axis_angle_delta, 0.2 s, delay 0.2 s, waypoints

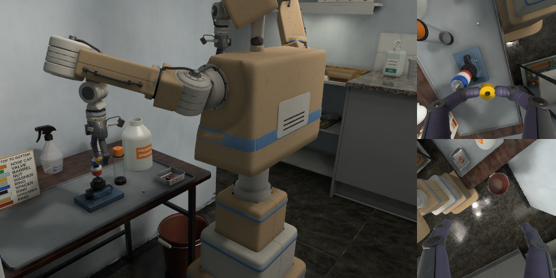R 355 -254 402, 0 0 -100, 79 -61 0, 126, tips 0 -74 146, 0 74 147. L 380 325 173, 1 0 -100, -97 25 -1, 20, tips 0 20 130, 0 -17 130. Base. Camera -536 884 645, 60 -72 -35, -76 -64 2

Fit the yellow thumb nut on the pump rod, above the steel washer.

right position: 0.0 0.0 -0.1; rotation: 0.86 0.49 0.13 0.4; index: 0.0 0.0 0.0
left position: 5.4 -1.5 1.6; rotation: 0.00 0.01 1.00 27.2; gripper: 0.6; thumb: 0.0 -0.5 -0.2; index: 0.0 0.8 -0.3
base: 0.0 0.0 0.0
